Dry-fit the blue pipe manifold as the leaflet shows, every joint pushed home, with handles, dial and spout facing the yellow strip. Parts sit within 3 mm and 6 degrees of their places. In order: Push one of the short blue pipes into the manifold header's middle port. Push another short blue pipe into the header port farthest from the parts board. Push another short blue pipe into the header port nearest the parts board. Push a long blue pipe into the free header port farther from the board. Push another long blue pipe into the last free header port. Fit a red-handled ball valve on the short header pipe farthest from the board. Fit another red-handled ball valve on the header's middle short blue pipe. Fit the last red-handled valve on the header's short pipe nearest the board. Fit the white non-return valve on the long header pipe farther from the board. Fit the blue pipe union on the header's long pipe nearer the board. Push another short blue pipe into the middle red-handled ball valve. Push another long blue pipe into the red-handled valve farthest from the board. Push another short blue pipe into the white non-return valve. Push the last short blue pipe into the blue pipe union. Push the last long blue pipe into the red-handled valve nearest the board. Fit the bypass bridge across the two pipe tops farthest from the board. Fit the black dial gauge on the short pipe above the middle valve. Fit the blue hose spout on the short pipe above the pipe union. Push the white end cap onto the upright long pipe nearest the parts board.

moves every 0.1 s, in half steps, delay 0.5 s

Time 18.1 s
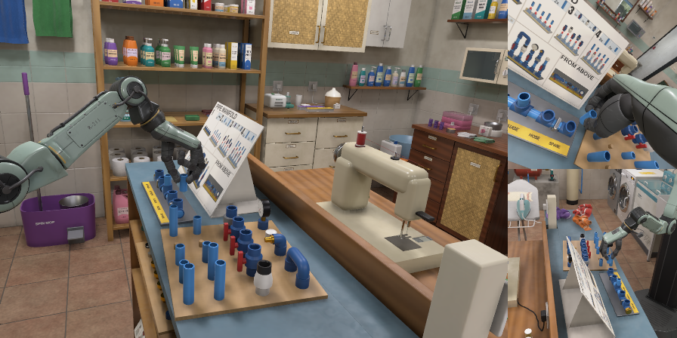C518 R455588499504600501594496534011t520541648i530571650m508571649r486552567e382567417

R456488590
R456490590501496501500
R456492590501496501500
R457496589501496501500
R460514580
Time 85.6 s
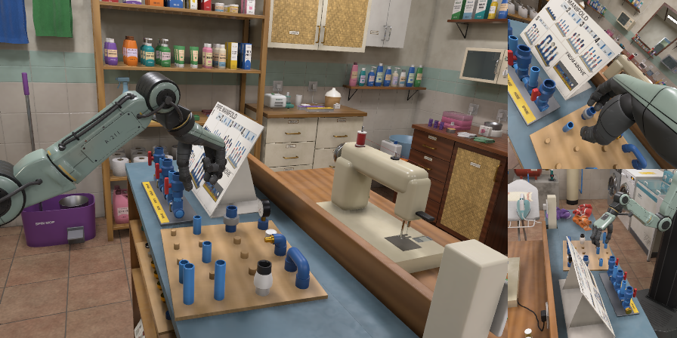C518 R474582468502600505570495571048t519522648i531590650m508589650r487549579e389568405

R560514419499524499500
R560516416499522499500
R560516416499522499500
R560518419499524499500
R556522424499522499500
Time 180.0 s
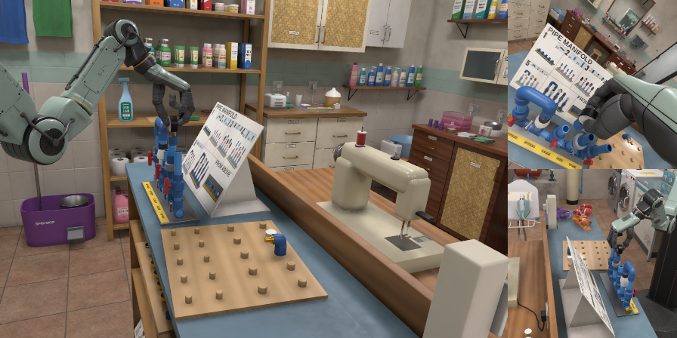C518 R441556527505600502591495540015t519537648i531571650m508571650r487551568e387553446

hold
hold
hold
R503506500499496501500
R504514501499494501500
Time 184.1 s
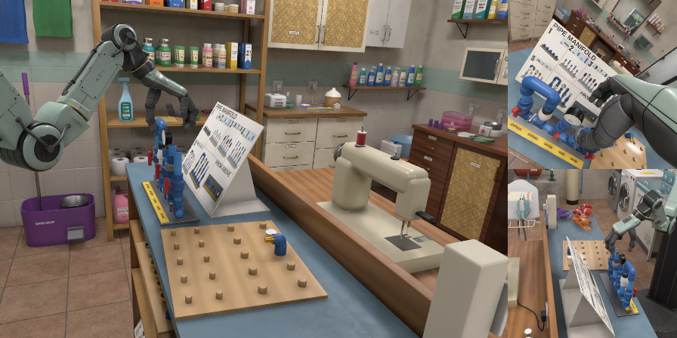C518 R444560520502600502590497543075t520509649i531603650m508603650r487549579e388556442

R564536423499504501500
R570536426497504503500
R575536430497504503500
R578536436499504501500
R580536438499504501500
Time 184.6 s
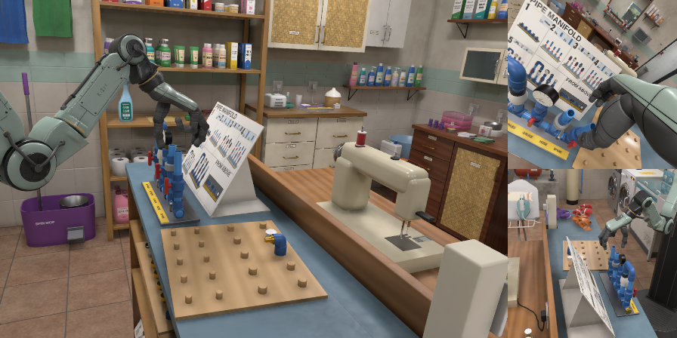C518 R454567502501600501592499540075t520509649i531603650m508603650r487549579e389561430

R583536441499504501500
R585536445500504500500
R585536448499506499500
R586534450497506500500
R588534448
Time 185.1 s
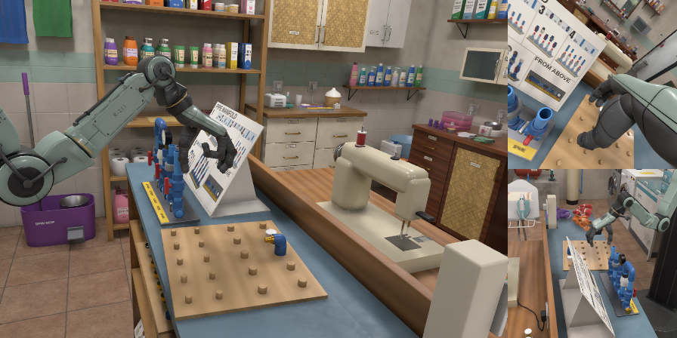C518 R474577483498600500593502537075t520509649i531603650m508603650r487549579e394564419

R588536448500504500500
R586538450500506500500
R578538455
R557538469499502499500
R535532481499502499500
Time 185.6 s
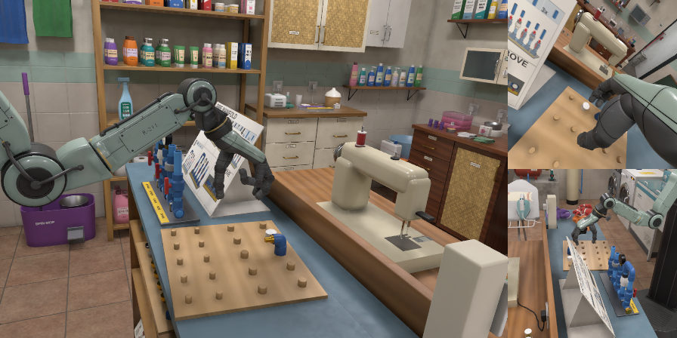C518 R501588466496600498594505533075t520509649i531603650m508603650r487549579e406561414

R515516493
hold
hold
hold
hold
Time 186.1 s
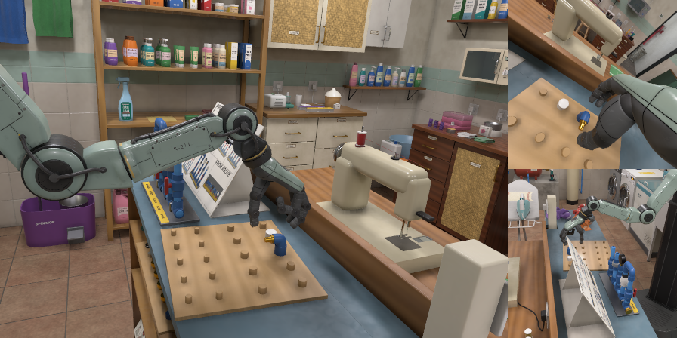C518 R518598456494600498595506530075t520509649i531603650m508603650r487549579e415556412

hold
hold
R499516501t500503500i500498500m500498500
R499530501501498501500t500506500i500495500m500495500
R497536500
R500536500t500505500i500495500m500495500
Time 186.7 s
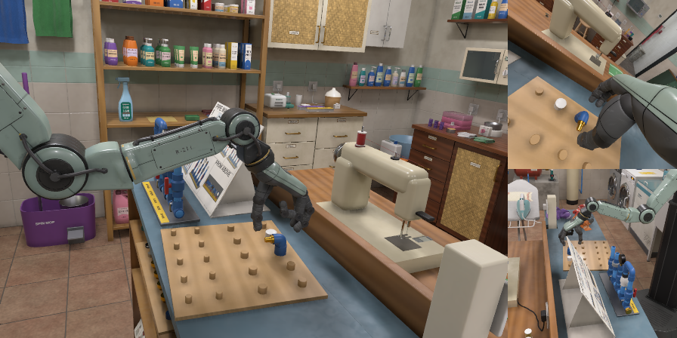C518 R519599455495600498595505530075t520509649i531603650m508603650r487549579e416556412

R500526500t500504500i500495500m500495500
R500512500t500504500i500495500m500495500
R500504500t500504500i500495500m500495500
Rt500504500i500495500m500495500
Rt500504500i500495500m500495500
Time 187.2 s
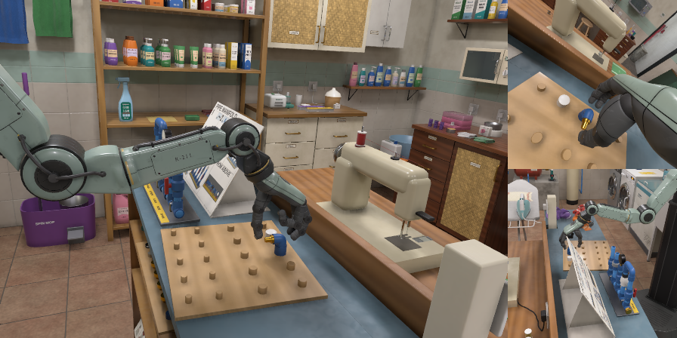C518 R519607455494600498595506531064t520514649i531598650m508598650r487549579e415556411

Rt499504500i500495500m500495500
Rt499504500i500495500m500495500
Rt500501500i499499500m500499500
Rt501508499i499497499m500497499r500500499
Rt502516498i499494499m500494498r500500496
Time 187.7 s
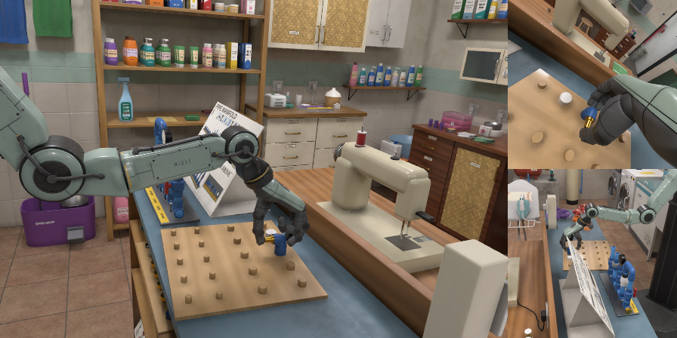C518 R519608455494600498595506531052t520520649i531590650m508590650r487549579e415557411

Rt502520496i499491498m500491497
Ri499491498r500500496
R499498501t501519496i499488498m500489497r500500497
R499484501r500500497
R499468501r500500497
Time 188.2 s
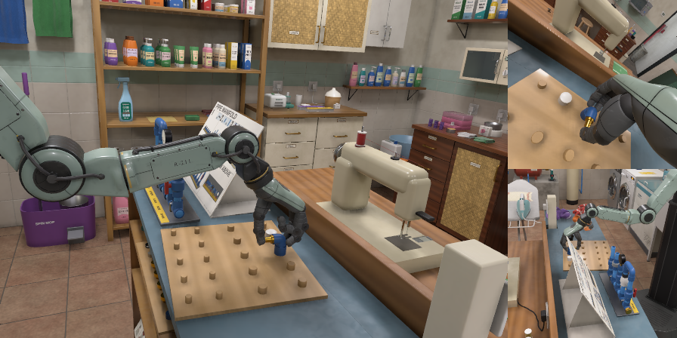C518 R519608455494600498595506530047t520522649i531588650m508587650r487549578e415557411

R496456504m500490497r500501497
R486452509500498500500
R467444524t501520496r500501497
R446440540500498500500
R433444550500498500500
